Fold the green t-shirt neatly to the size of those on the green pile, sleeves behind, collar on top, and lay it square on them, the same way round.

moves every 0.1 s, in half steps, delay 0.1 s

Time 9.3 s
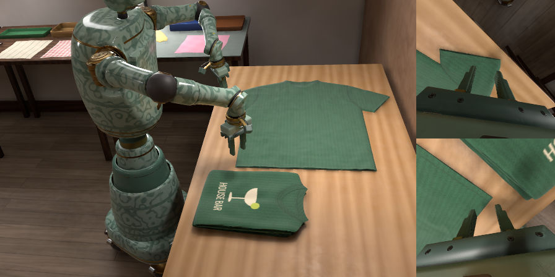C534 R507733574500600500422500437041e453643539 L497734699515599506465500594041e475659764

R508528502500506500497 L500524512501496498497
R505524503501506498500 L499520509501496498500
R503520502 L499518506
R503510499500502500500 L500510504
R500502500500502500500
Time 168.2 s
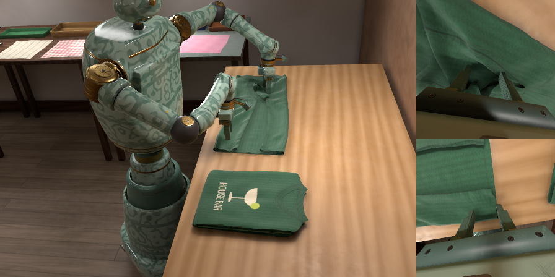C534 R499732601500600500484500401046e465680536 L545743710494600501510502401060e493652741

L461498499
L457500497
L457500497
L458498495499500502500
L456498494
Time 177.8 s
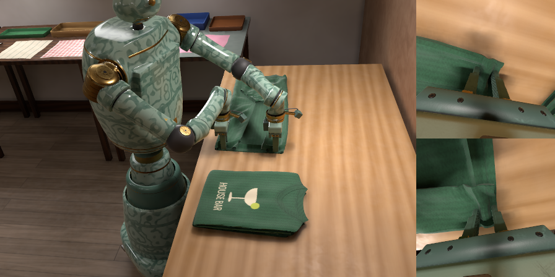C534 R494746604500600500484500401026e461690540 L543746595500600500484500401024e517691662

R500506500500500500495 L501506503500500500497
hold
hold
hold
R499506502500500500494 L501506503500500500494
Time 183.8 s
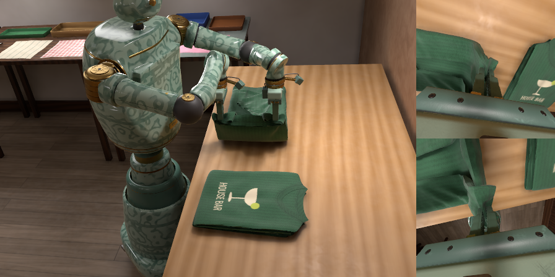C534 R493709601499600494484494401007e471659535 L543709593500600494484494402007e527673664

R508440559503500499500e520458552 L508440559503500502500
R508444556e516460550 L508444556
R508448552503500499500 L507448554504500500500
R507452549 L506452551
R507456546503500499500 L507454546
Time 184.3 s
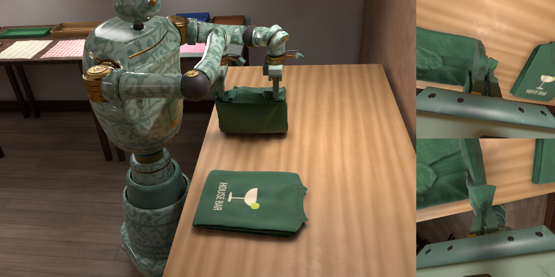C534 R496692617499600497484497401007e477645551 L546693609500600497484497401007e530659679

R504460543 L506458544
R504464540503500499500 L506462539503500499500
R504466535 L506466536
R503470533503500499500e501486533 L503470533
R504472531 L503472530502500501500e496468526
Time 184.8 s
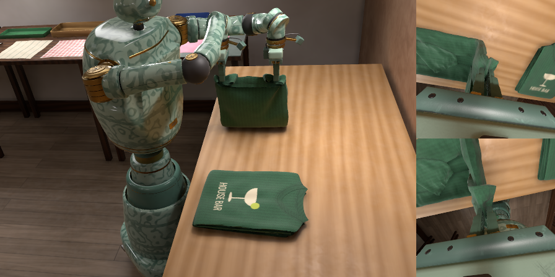C534 R497683627499600498484498401007e477638559 L548683619500600498484498401007e530652686

R504476528 L504476528
R503478523 L504478524503500499500
R502480520 L504480521
R502482520503500499500 L501482517
R501486517 L501484517e495478516
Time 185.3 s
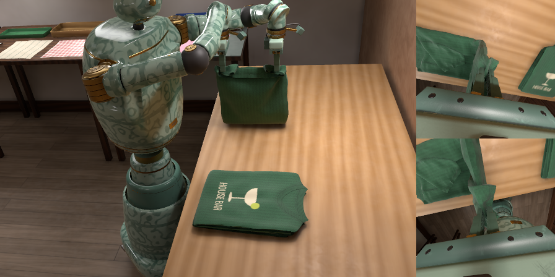C534 R499677634500600499484499401007e477634567 L549677626500600499484499401007e529646692

R501488514 L502486515502500501500e495474511
R501488514e494478510 L501486514
R502488513e492464509 L500490512
Re494474506 L499494509
hold
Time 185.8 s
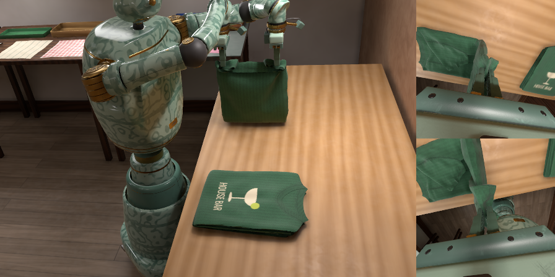C534 R499674638500600500484500401007e476630570 L549674630500600499484499401007e528642695

hold
R497498501
hold
hold
hold
hold
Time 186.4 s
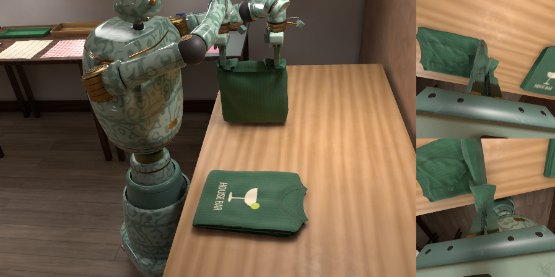C534 R499673638500600500484500401007e475628571 L549674630500600499484499401007e528642695

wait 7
R499500497 L499498497 B500501500
R498500496 L498498496 B500502500
R497500493 L497500493 B499503500
R497498493 L497500493 B499503500
R495498492 L495498492 B499504500
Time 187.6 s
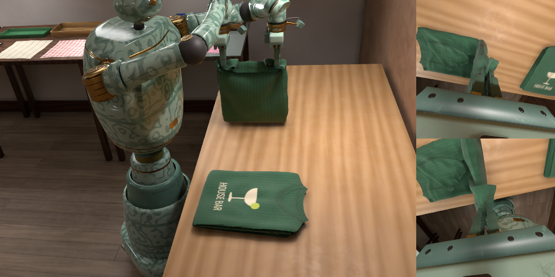C534 R499674638500600500484500401007e476628570 L549674630500600500484499401007e528642695

R495498490 L496498491 B499506500
R497500486 L496500488 B499507500
R496500488 L497500486 B499507500
R495498485 L494498482 B499508500
R494498480 L493498481 B498509500
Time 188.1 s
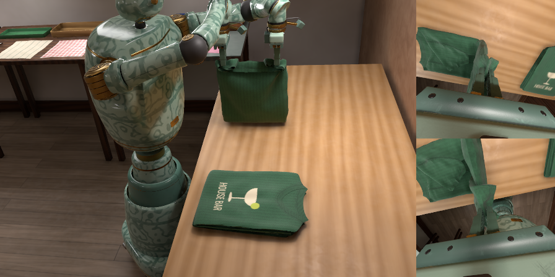C534 R499674638500600500484500401007e477628570 L549674630500600500484500401007e530642696

R494498480 L494498482 B498510500
R493500481 L493498481 B498510500
R492498479 L493498477 B498511500
R492500474 L492500474 B498512500
R492498474 L491500476 B497513500
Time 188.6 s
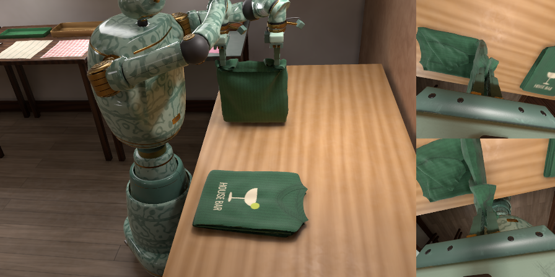C534 R499673638500600500484500401007e478627569 L549674630500600500484500401007e532641696

R493500477 L493498477 B497513500
R491498476 L492498474 B497514500
R490498470e497506470 L490498470 B498514500
R491500469 L490500470 B497515500
R491500469 L493500470 B497515500
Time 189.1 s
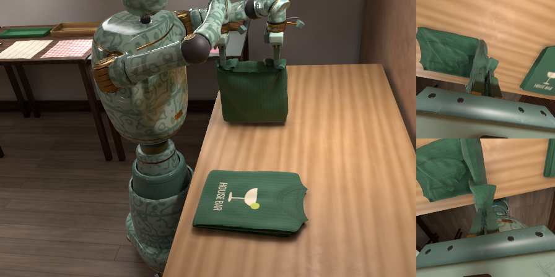C534 R499674638500600500484500401007e479628569 L549674630500600500484500401007e535640697

R490498470 L490498470 B497516500
R490498470 L488498469 B497516500
R492498467 L489498468 B497517500
R490498466 L490498466 B497517500
R489498468 L490498466 B497517500
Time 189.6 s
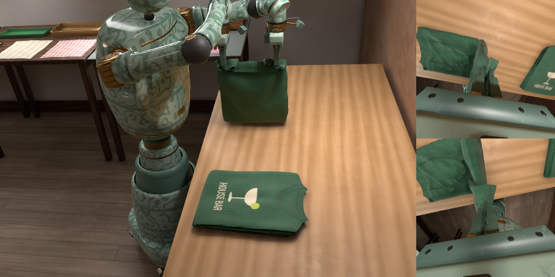C534 R500673637500600500484500401007e479627569 L549674630500600500484500401007e538639698

R488500467 L490500466 B497517500
R489500465e490510466 L490498466 B496517500
R490500466 L490498466 B496518500
R489498468 L488498467 B497518500
R489498468 L488498467 B497518500
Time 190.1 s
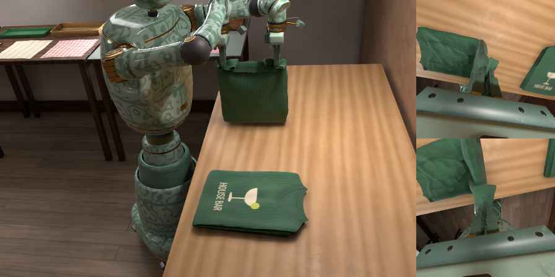C534 R499674638500600500484500401007e479629569 L549673629500600500484500401007e539639698

R490500466 L490500466 B497517500
R489500465 L490500466 B497517500
R489498465 L490498466 B497517500
R490498466 L489498468 B496517500
R491498469 L489498468 B496517500
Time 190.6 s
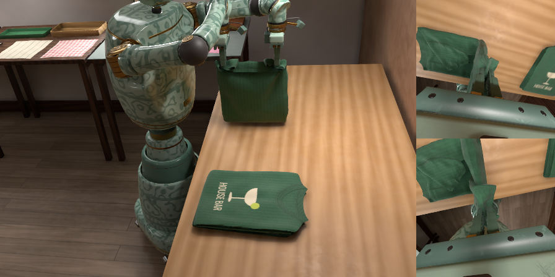C534 R500674637500600500484500401007e477629569 L550673629500600500484500401007e540638699

R488500469e485508472 L489500468 B497517500
R489500468e485510474 L489500468 B497516500
R491500469 L491500469 B497515500
R492498471 L492498471 B497515500
R489498472 L489498472 B497515500
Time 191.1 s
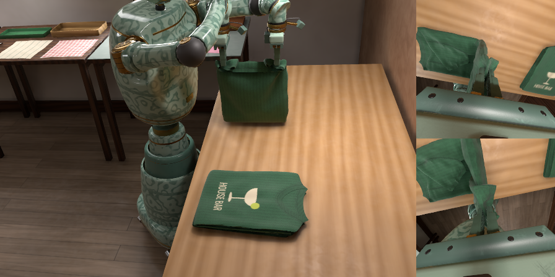C534 R499674637500600500484500401007e475630570 L549674629499600500484500401007e540637699

R492498474 L491498473 B497515500
R492498474 L492498474 B498514500
R492500474 L492498474 B498513500
R492500474 L492498474 B498512500
R491498476 L493500477 B497512500
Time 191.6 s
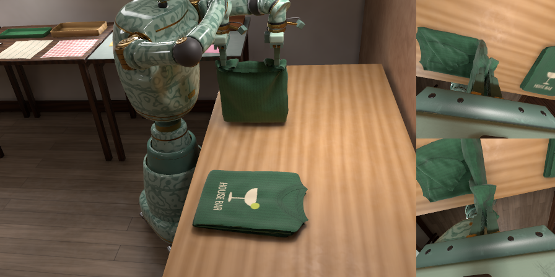C534 R500674637500600500484500401007e471631572 L549674629499600500484500401007e539637699

R491498480 L494500480 B498511500
R494498482 L493498481 B498510500
R495500481e490512487 L493498481 B498510500
R494500482e490510487 L494500482 B498509500
R494498487 L495498485 B499508500
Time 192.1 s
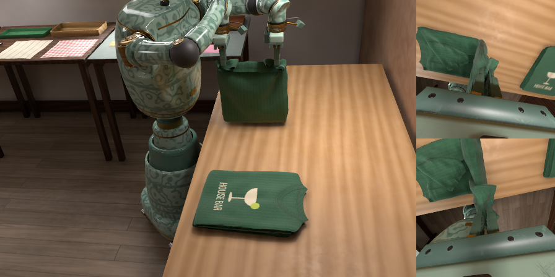C534 R499674637500600500484500401007e469632573 L549674629500600500484500401007e537637699

R496498488 L496498488 B499507500
R496500488 L496498488 B499506500
R495500490 L496498491 B499505500
R495498492 L496498491 B499504500
R497498493 L497500493 B499504500
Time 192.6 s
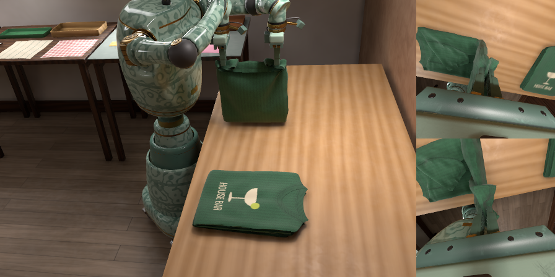C534 R499674637500600500484500401007e468632574 L549673629500600500484500401007e536637698

L498500496
R499500497 L498498499 B500502500
hold
hold
R499498502
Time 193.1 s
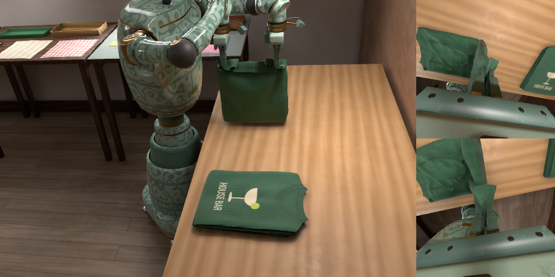C534 R500674637500600500484500401007e467632574 L549674630500600500484500401007e536637699

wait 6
R501496506 L500496507
R503492511 L502492513
R504492517 L504490517
R504492521 L502492520
R506492525 L503494523
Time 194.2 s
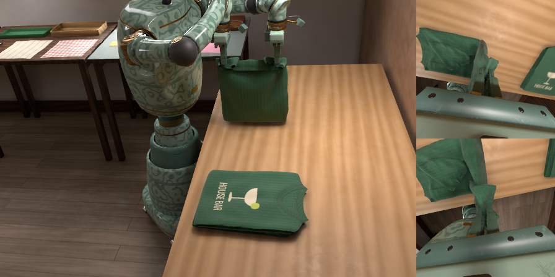C534 R500673639500600500484500401007e469631576 L550672632500600500484499401007e537636701

R508494529 L504494528
R508496533 L507496535
R506500536 L506500539
R506506544498500499500e532500536 L506508544500500500500
R507516546 L505516545497500501500
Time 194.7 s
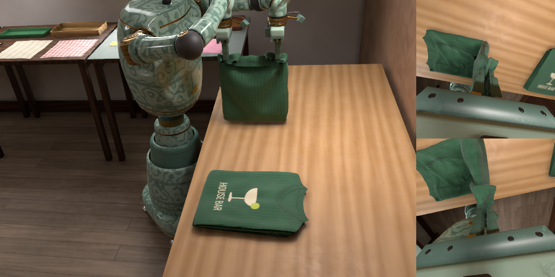C534 R503672648500600499484499401007e476628584 L552672640500600499484499401007e543636711

R506526548497500501500 L507526546
R506536548 L507534546497500501500
R505542545498500499500 L507542546
R504546543498500499500e531530538 L505546545497500501500
R505546538e529538537 L504548540
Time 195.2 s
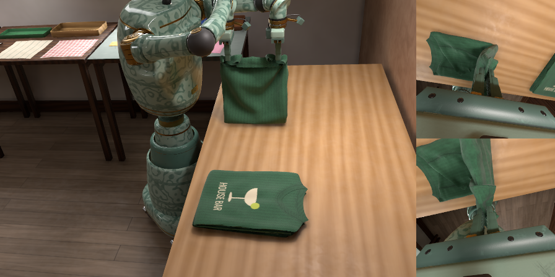C534 R504679659499600497484497401007e483631592 L553679651500600497484497401007e547643723

R504546535498500499500 L505546534
R504542528 L504542528499500502500
R503536525500500500500 L501536524
R502532520 L501532522
R501526517500500500500 L501526517
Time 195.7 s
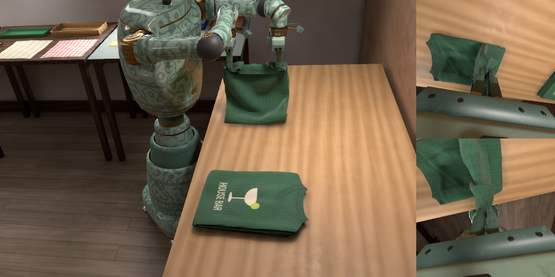C534 R506691668500600496484495401007e489640600 L555691660499600495484495401007e549652733

R501514510 L501514510
hold
hold
hold
hold
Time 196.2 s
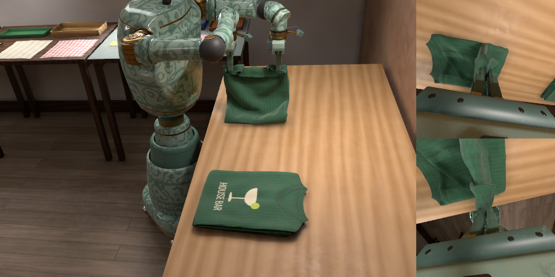C534 R506695670499600495484495401007e490642602 L555695662499600495484495401007e550655736

hold
L498498499498500499500
hold
R498500499497500501500
hold
R499500502500500500500
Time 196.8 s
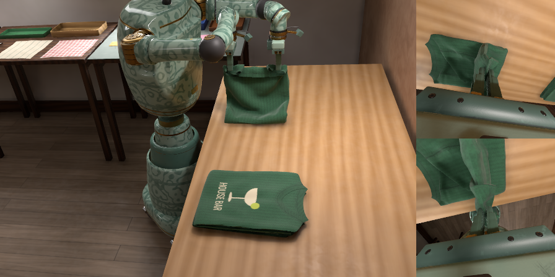C534 R506695670499600495484495401007e490642603 L555695662499600495484495402007e550655736

hold
hold
hold
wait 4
R500498504 L500500504
R500498507 L500500507
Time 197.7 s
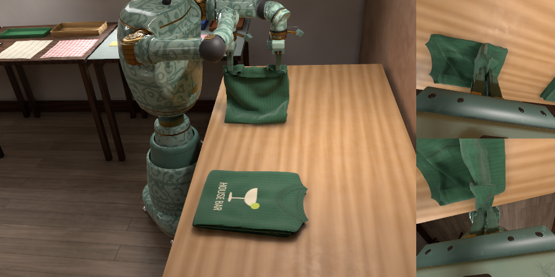C534 R506695670499600495484495401007e490642603 L555695662499600495484495402007e550655736

R499500509 L501500510
R501500510 L501500510502500501500
R502500513 L500500512
R501502514503500499500e504510509 L501500514
R501504517e505514510 L501502517501500498500
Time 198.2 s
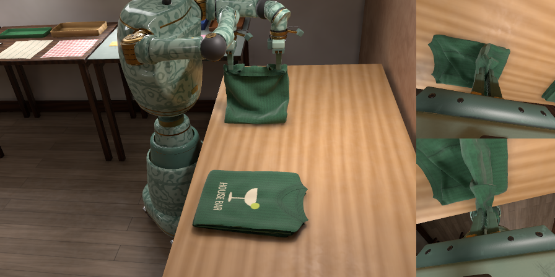C534 R507695673499600495484495401007e491642605 L556695665499600495484495401007e550655739

R501504517e506512513 L503504518
R503506523 L503508523503500499500
R502510527503500499500 L503510525
R503520533 L503518533
R504528535503500499500 L504528535503500499500
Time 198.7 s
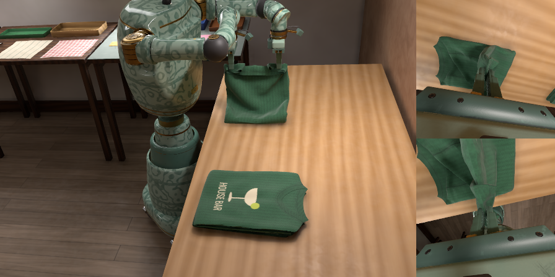C534 R507698680499600497484497401007e493646611 L557698672500600497484497401007e550657744

R506538539 L505538541
R506546544503500499500 L506548544503500499500
R505552545e506550539 L508552545503500499500
R505554545504500498500 L507554546
R506552544506500499500 L506550544504500500500
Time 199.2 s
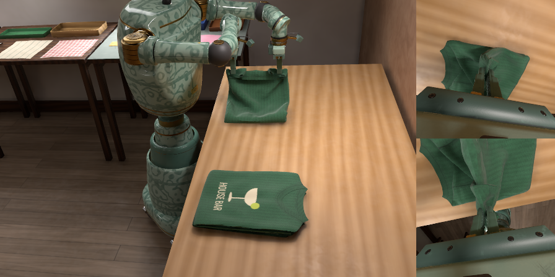C534 R509711691500600499484499401007e496656621 L559711683500600499484499401007e547665755

R506546544506500499500 L505546541
R505540538507500497500 L505542538506500499500
R504538535508500498500 L503540537508498498500
R504536535508500498500 L505536534508500498500
R503534533508500498500 L504534531508500498500e489520514
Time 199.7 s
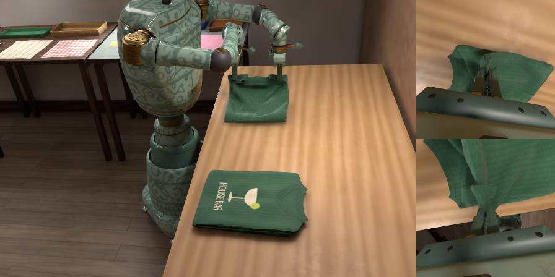C534 R511722701500600504484504401007e495667628 L560722693501600504484504401007e545670761

R504530528508500498500 L503530530507500500500
R503526525508500498500e491534515 L503526525506500499500
R503524523e492532514 L504524521506500499500
R502520520506500499500 L502522520506500499500
R501518517506500499500 L501518517506500499500
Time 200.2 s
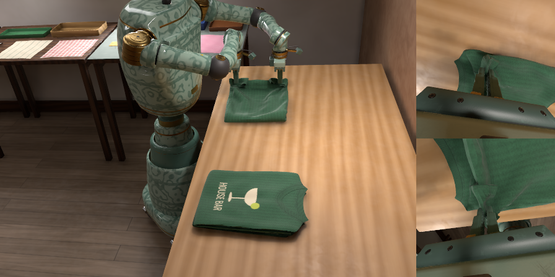C534 R512729707501600509484509402007e493673632 L561729699501600509484509402007e543673764

R502516515506500499500 L502516515506500499500
R501514514 L502514513
R502512513503500499500 L502512513503500499500
R501510510504500498500 L500510512503500499500
R500508507506500499500 L501510510
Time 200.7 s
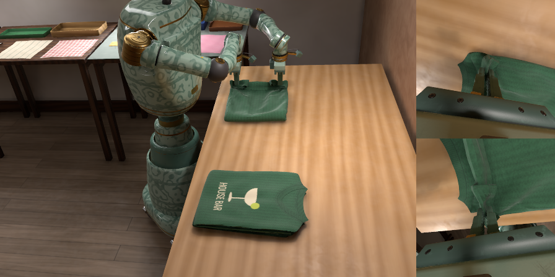C534 R513733711502599512484513402007e491678635 L562733703502599512484513402007e541675766

R500504504 L500506504503500499500
R501502503
hold
hold
hold
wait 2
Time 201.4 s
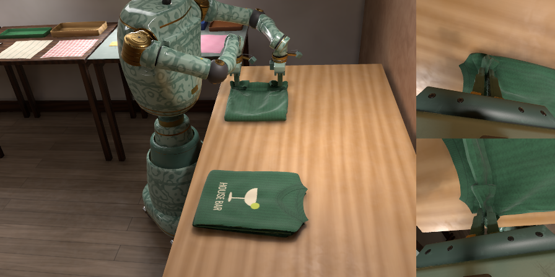C534 R513734712502599514484514402007e491679635 L562734704502599513484514402007e541676766

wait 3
R499504502 L499504502503500499500
R500510504503500499500 L500510504506500499500
R500510504506500499500 L500512504
R498510503506500499509 L501508503506498499509
R498508503506500499500 L501506503
R499506502506500499507 L501506503506500499516
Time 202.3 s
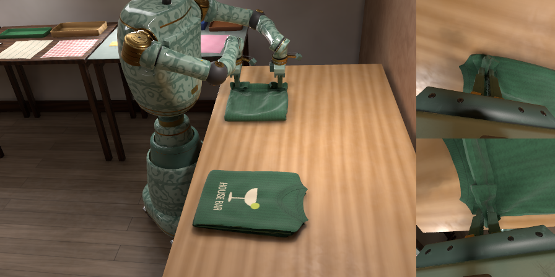C534 R513737713503599517485517403016e490681634 L562737704503598517484517403016e541676765

R501504503 L499506502
R501504503503500499507 L499504502503500499507
R499504502503500499500 L499502502503500499500
L499502502
R500500500502500501500
